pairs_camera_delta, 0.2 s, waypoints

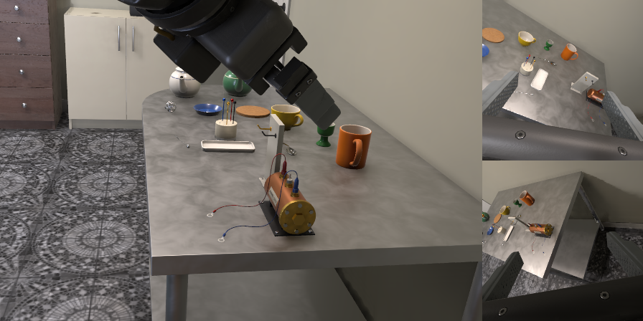R 29 -74 440, 45 27 85, 59 62 -51, 110. L -338 -416 1203, 87 39 29, 28 9 -96, 110. Camera 1298, 8 -92 -37

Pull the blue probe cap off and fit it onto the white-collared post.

R: position x=+14 y=+6 z=+8 rotation rx=+0.3 ry=+0.2 rz=+0.3 | L: position x=+1 y=+0 z=+0
